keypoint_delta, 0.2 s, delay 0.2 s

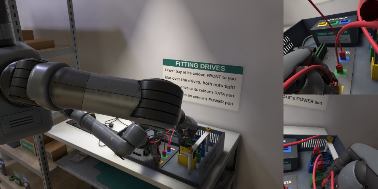R 155 495 849, -11 95 30, 96 3 28, 0, tips 14 40 122, 24 55 126, 6 46 121, -13 42 57. L 49 600 859, 36 93 1, -1 1 -100, 0, tips 16 -40 122, 24 -56 126, 6 -43 120, -14 -42 56. Base. Camera 636, -1 34 94, 100 3 0

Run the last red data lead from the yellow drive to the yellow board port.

R499513501499500497499501497t508539476i498470485m500488492r500500500 L500501501t507461477i497531485m500512491r500500500 B500500500
